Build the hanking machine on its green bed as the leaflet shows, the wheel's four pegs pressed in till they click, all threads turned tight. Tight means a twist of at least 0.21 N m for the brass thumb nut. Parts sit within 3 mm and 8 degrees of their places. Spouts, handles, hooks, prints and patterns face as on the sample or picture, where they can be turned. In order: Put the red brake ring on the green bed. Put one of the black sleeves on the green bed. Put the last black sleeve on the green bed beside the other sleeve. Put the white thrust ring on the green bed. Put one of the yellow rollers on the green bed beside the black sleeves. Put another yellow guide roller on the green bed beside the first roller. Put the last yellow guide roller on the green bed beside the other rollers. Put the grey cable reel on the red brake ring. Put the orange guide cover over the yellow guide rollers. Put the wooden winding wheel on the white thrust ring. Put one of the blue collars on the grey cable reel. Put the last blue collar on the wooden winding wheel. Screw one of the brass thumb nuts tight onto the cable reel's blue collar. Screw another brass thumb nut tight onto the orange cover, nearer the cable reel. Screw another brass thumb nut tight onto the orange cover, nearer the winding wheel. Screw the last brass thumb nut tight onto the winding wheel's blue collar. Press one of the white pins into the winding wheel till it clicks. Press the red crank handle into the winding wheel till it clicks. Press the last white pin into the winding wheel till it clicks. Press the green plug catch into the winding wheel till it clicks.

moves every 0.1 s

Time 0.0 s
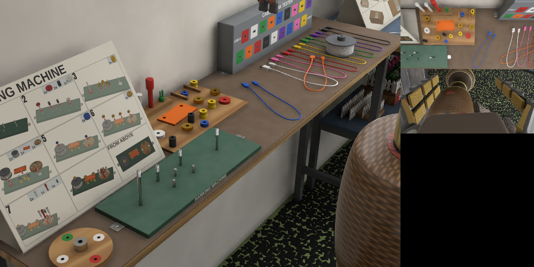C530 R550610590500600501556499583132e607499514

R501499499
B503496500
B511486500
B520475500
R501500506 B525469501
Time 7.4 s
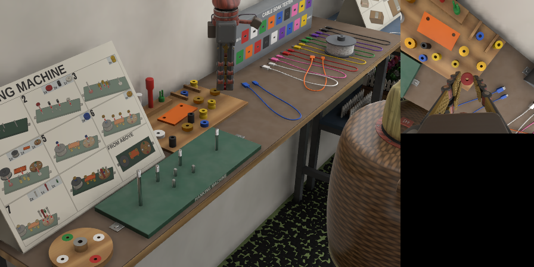C530 R517672616500600501499499600031e568526565

R499492495
R496486488
R491481475
R486481463
R482481454
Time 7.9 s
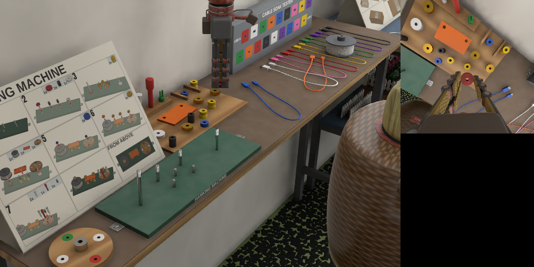C530 R512665605500600502499498600031e569522558

R480483450
R479485448
R479485448
R479486448
R479487447
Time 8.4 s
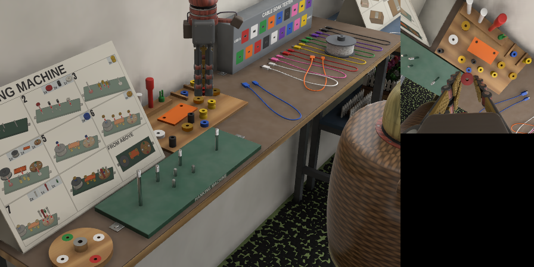C530 R501658578500600502499498600031e568516543

R479487447
R479487447
R479487448
R479487448
R479486447498500500500
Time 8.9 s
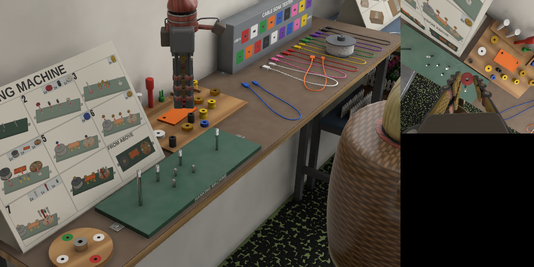C530 R490652551500600502499498600031e566514530

R478486447
R478487448
R479487448
R479487449
R480488450
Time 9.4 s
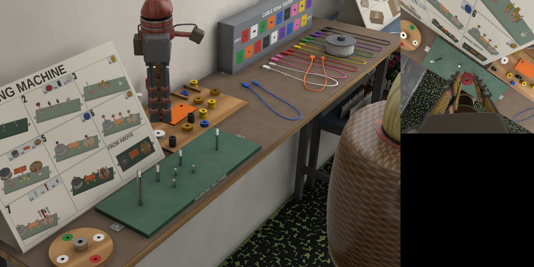C530 R479646524500600501499499600031e563514519

R480489451
R481490453
R483492456
R485494461
R488496470
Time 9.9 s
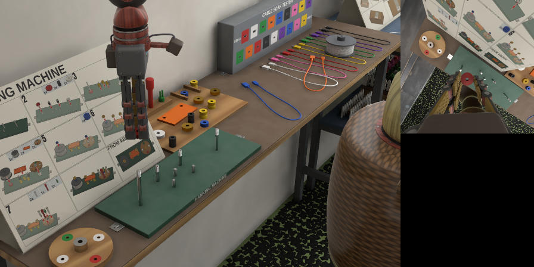C530 R469642501500600501499499600031e558517510

R492499479
R497504489
R501507497
R502504500
R501500501
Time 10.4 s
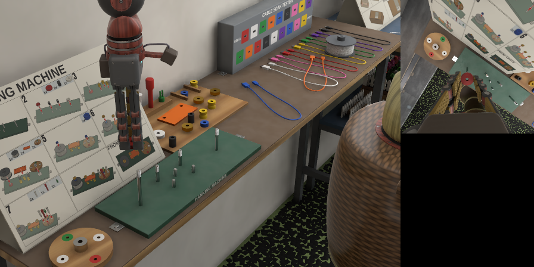C530 R467645497500600500499500600031e555519508

R501498500
hold
R502499500
R503505500
R504513500
R505522500501500500500
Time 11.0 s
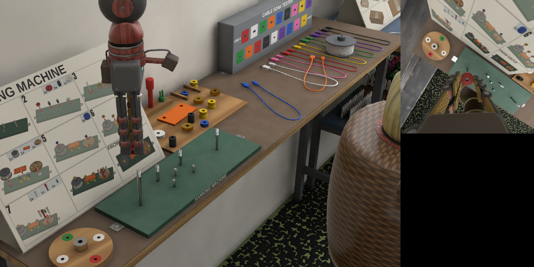C530 R468649496500600500499500600031e554520507

R505526500
R505524500502500500500
R504518500503499501500
R503512500503499501500
R502510499503500500500
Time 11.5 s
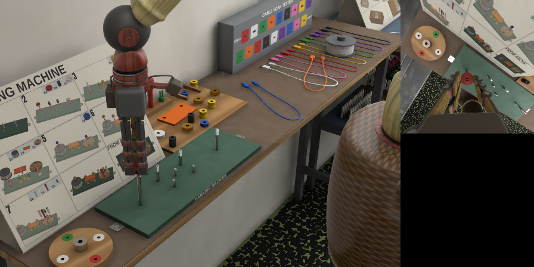C530 R469660496500600504498496600031e550524506

R502509500
R502510500
R501509500
R501507500
R501504500
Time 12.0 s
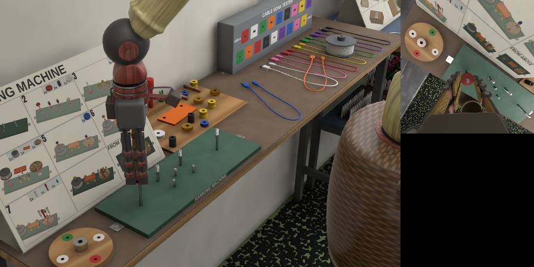C530 R469665496500600505498495600031e547527504

R502501500500500501500
hold
hold
R501498500
hold
R501499501498500500500
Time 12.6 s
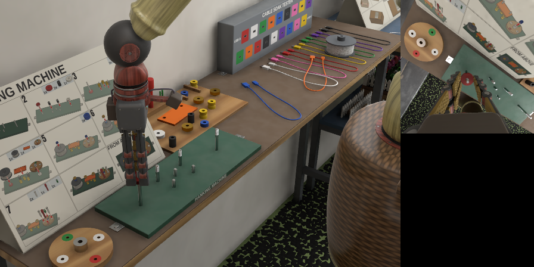C530 R469666496500600505498495600031e547527504

R501502502496500500500
R501507502496500500500
R501511501
R501516500
R502522501
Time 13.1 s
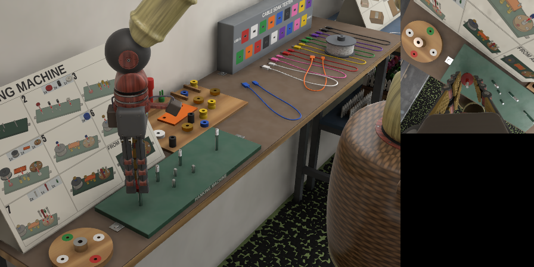C530 R469672496500600501498499600031e544529506

R502525501
R502523501
R502517501
R502512501
R502507501500500501511
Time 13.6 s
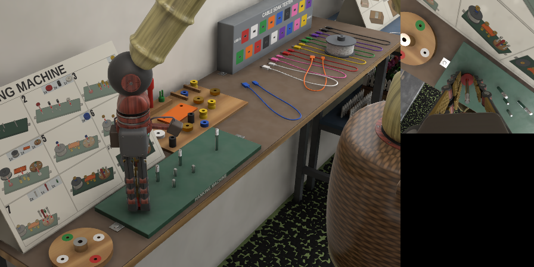C530 R469682496500600501498499600031e539535505

R502502501500500500500
hold
hold
R501498500
hold
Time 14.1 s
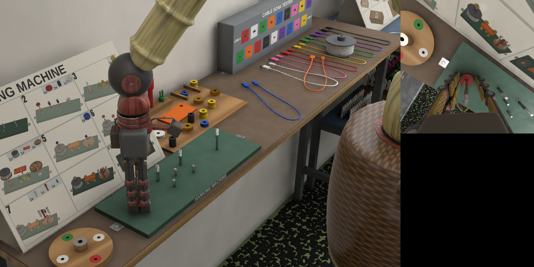C530 R469683497500600501498499600041e539536505

R501494499
R501487500
R501474500
R501461500
R501454500
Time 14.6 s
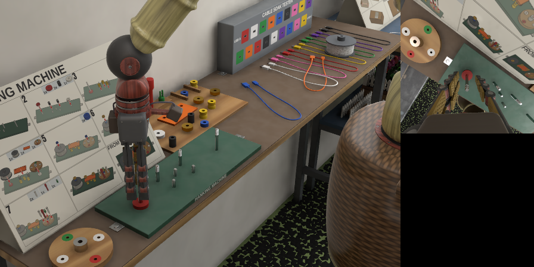C530 R469671497500600501498499600042e543531506

R501453500
R502459504500500500487
R503468509
R506478521500496500500
R510486536500491500500
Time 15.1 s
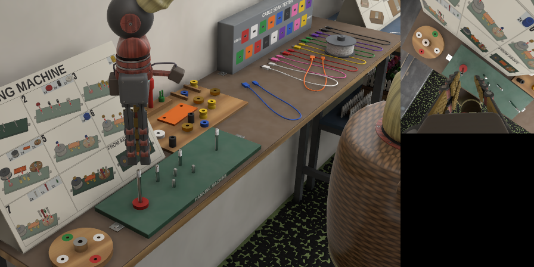C530 R470655502499600501494499600034e552522509

R514495548500487499500
R515501553500484499500
R515506554500483500500
R516509554500482500500
R516510553500482500500
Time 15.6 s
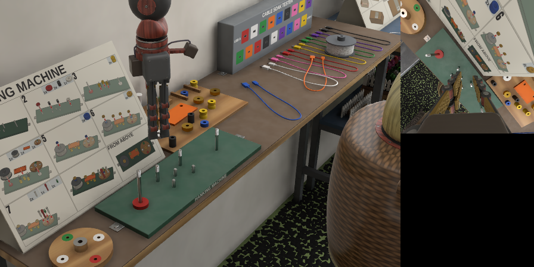C530 R477658530500600500466500594029e556520520

R515511552501483500500
R514512550501484500500
R513514547501484500500
R512515540501488500500
R510517531501493501500
